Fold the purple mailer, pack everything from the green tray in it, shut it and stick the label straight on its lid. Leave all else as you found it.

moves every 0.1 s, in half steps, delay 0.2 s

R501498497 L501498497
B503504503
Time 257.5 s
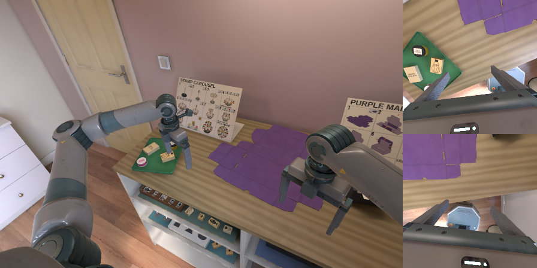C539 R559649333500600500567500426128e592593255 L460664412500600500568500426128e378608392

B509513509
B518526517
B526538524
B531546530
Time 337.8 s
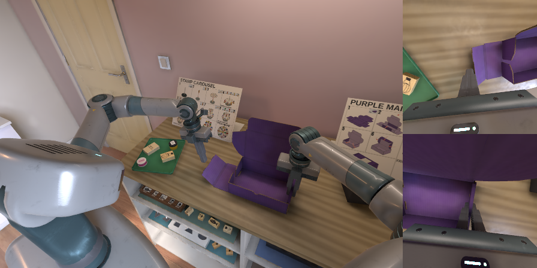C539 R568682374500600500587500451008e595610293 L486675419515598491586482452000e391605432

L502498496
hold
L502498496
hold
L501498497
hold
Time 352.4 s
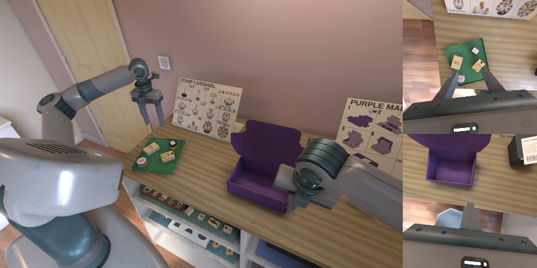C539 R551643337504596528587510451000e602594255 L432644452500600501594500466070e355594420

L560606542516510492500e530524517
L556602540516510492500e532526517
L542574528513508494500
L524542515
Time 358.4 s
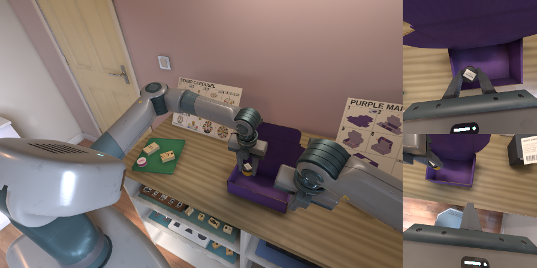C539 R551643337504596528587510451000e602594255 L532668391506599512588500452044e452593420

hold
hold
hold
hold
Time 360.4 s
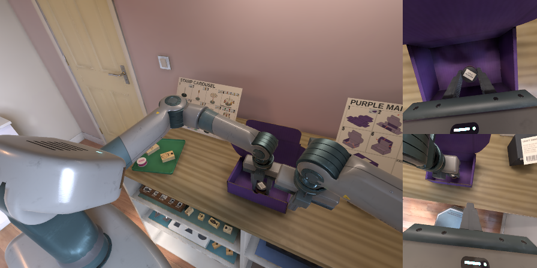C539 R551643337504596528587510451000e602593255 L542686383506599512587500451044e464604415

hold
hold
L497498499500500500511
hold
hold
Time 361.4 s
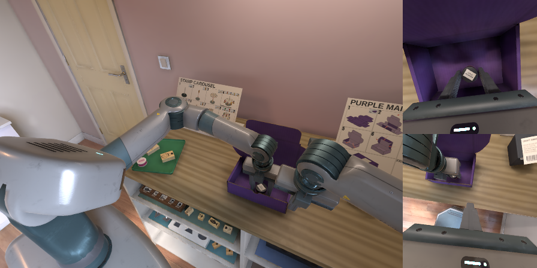C539 R551643337504596528587511451000e602594255 L542688383507599511587500451055e464605415

L476372511e474424507
L445398533500504500500
L410436555500506500503
L385472573500508500500
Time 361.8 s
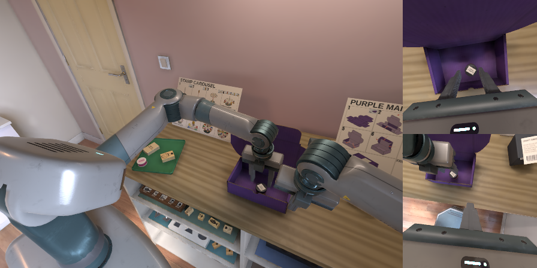C539 R551643336504596528587511451000e602594255 L541671384507599512587500451055e462597415

L371490580500510500503
L367498582500510500500e360502556
L367500582501510502500e358502548
L367502582501508502500e355506540
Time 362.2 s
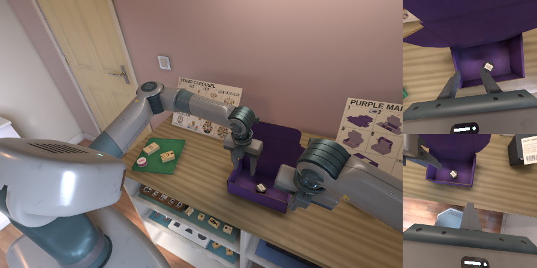C539 R551643337504596528587511451000e602594255 L524666395508599511585499447059e445593423

L367502582501508502503e351510534
L366502583500508500500e345512525
L366502583498510501500
L366502583498510501500
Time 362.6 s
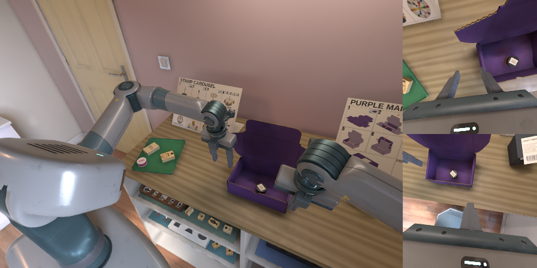C539 R551643337504596528587511451000e602594255 L504666407509599512582500443062e422593430

L366502583499510503503
L366502583501508502500
L367502582501508502500e353516482
L367500582501508502500
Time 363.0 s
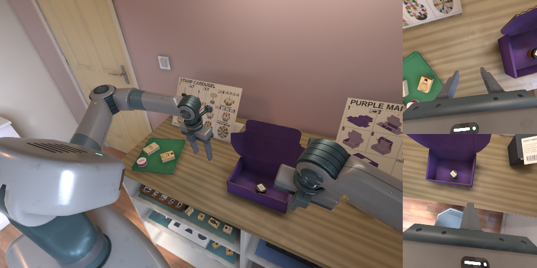C539 R551643337504596528587511451000e602594255 L483667420509599510579499439065e397596432

L367500582501510502503
L367502582501510502500
L367502582500510500500
L367502582500508500500
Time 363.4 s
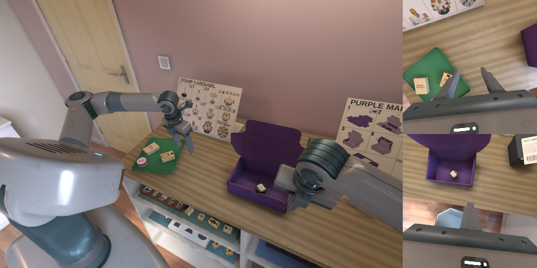C539 R551643337504596528587510451000e602594255 L463667433509599510576499435068e374598429

L367502582500508500503
L367500582501508502500e405516451
L367500582503508501500e414510451
L369500581503510501500
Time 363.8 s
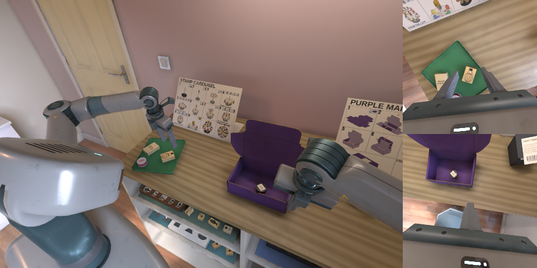C539 R551643337504596528587510451000e602594255 L443668446510599509572499431071e355603421

L375502575
L407500555501506502500
L444500531
L477498512501502502500
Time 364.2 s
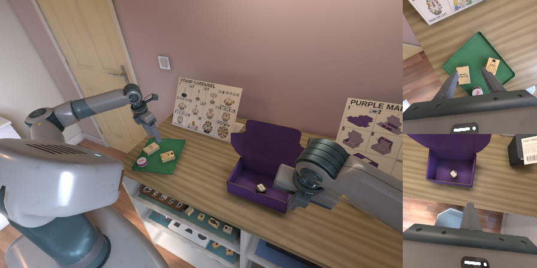C539 R551643337504596528587510451000e602594255 L423668459511599509569499428071e342605413

hold
hold
hold
L501544497
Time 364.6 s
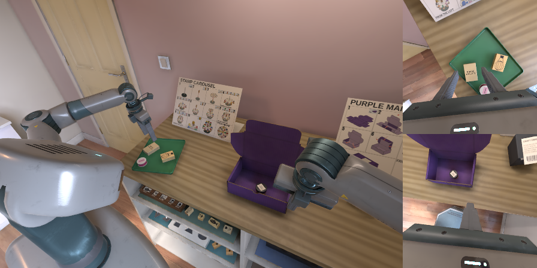C539 R551643337504596528587510451000e602594255 L418668462510599509568500427071e338605411

L502588499500500500497
L502614499
L502606499
L501572497
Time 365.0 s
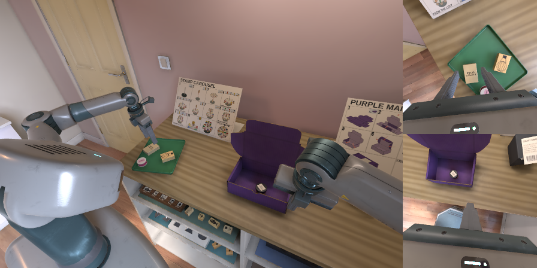C539 R551643337504596528587510451000e602594255 L418676462510599509568500427068e339607411

hold
hold
hold
hold
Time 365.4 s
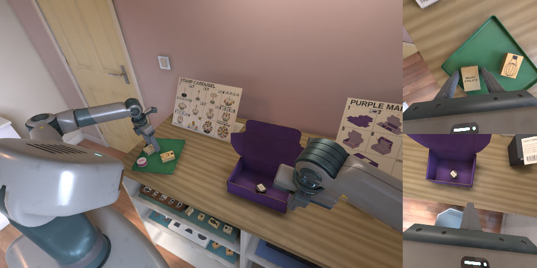C539 R551643337504596528587510451000e602594255 L418687462510599509568500427068e339609412

L501498497500500500497
hold
L501498497500500500497
hold
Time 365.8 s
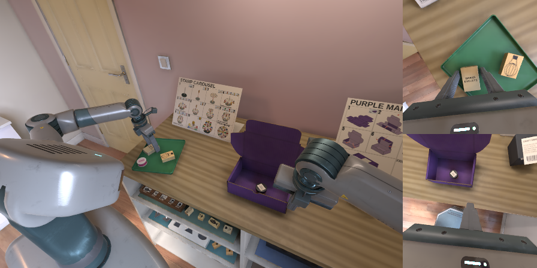C539 R551643337504596528587510451000e602594255 L418688462510599509568500427065e339609412

L499496498500500500497
hold
L499496498500500500497
hold
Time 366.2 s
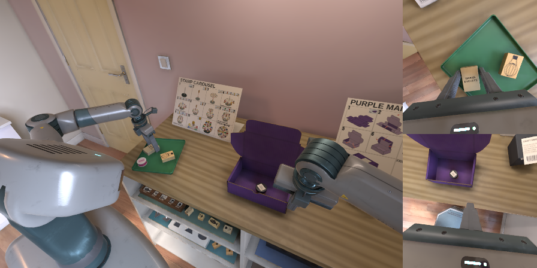C539 R551643337504596528587510451000e602594255 L418688462510599509568499427059e339610412

L501498497500500500497
hold
L501498497502500499497
hold
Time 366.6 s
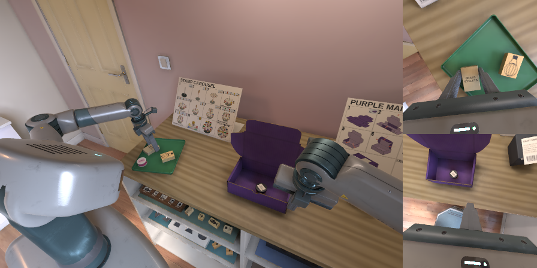C539 R551643337504596528587510451000e602594255 L418687462510599509568499427053e339609412

L501498497500500500497
hold
hold
hold
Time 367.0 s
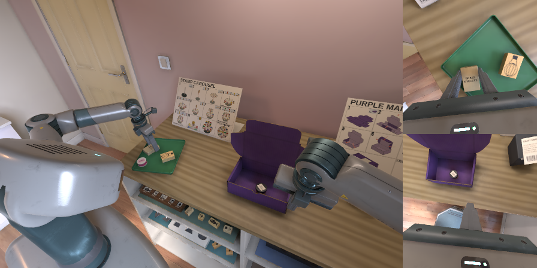C539 R551643337504596528587510451000e602594255 L418688462511599509568499427048e339610412

hold
hold
L502498496
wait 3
L502458496
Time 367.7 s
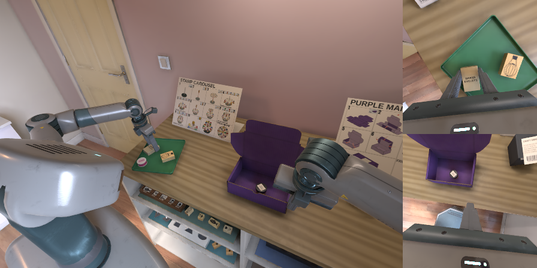C539 R551643337504596528587510451000e602594255 L419688462510599509568499427048e339610412

L506422494
L528394484502496499500e514470507
L553390468503492501500e533468522
L585410451501488502500e553468535
L606434439500488500500e574472545
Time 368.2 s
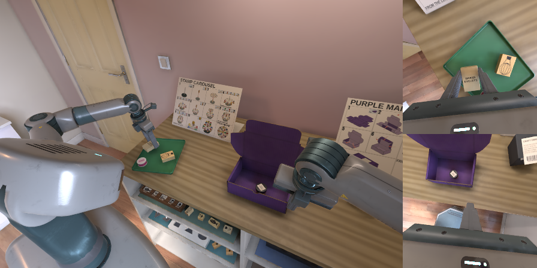C539 R551643337504596528587510451000e602594255 L420679461511599509569499427048e339608412

L621462433500488500500e583474549
L627480428500490500500
L630490424500492500500
L631496423500494500500
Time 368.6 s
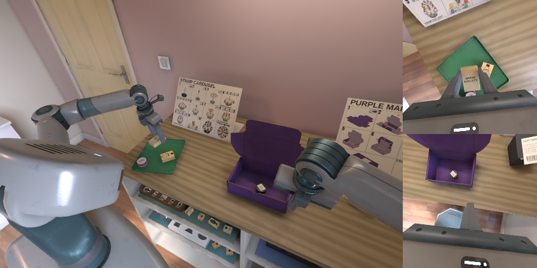C539 R551643337504596528587510451000e602594255 L434668454510599510573500432048e348603417

L633498422499494498500
L633498422499494498500e627480542
L631498423499492498500e635478537
L631498423e641476531
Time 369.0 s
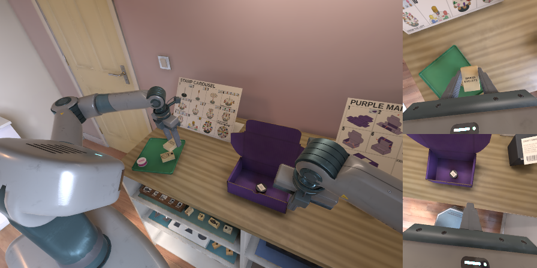C539 R551643337504596528587510451000e602594255 L454667443509599511576501435048e364600425

L631498423500492500500
L631498423
L631500423499492498500
L631498426499492498500
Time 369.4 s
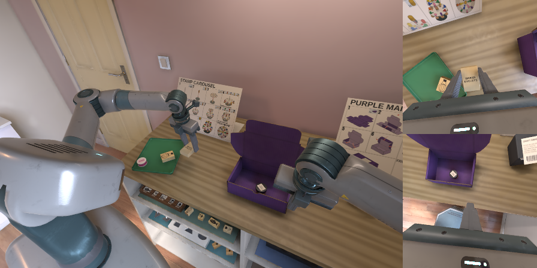C539 R551643337504596528587510451000e602594255 L475667431508599511578500438048e385597431

L631498426e650490494
L631498426499494498500
L631498423502494499500
L631498423502492499500
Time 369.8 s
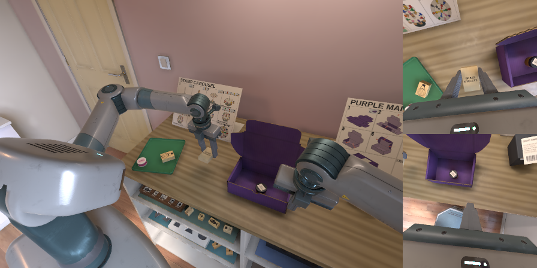C539 R551643337504596528587510451000e602594255 L496667420508599511581500441048e408595432

L630498424502492499500
L630500424499492498500e645502455
L630500424499494498500e642502447
L631498426499494498500e641502438
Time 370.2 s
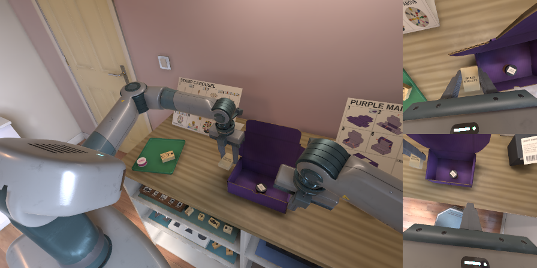C539 R551643337504596528587510451000e602594255 L516667409507599512583501444048e431594428

L631498426501494497500e637504432
L630498424501494497500e634508424
L630498424501492497500e627506417
L623498429
